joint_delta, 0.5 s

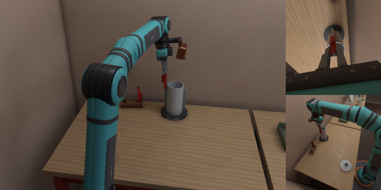R joints 2 10 83 -8 86 79, 767 -52 252, 2 -14 -99, 99 16 0, 18. Camera -493 -373 883, 81 28 -51, 32 -95 -1

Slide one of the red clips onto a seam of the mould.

R500505582499417512483
